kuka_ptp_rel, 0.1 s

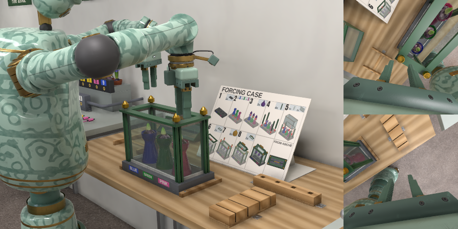R joints 116 56 -98 109 -116 116 0, 447 -273 319, -1 0 -100, 25 -97 0, 39. L joints 116 58 -97 126 140 -112 69, 380 236 305, 1 0 -100, -58 -81 -1, 39. Torso joints 340. Base. Camera 328 -1405 600, 7 97 -24, 99 -9 -5

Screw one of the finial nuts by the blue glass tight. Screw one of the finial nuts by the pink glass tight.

R: PTP_REL {A1 -0.19, A2 -3.77, A3 0.01, A4 -1.63, A5 0.85, A6 -1.41, A7 -7.31}
L: PTP_REL {A1 1.42, A2 -0.02, A3 -1.61, A4 0.02, A5 -0.33, A6 1.14, A7 7.63}
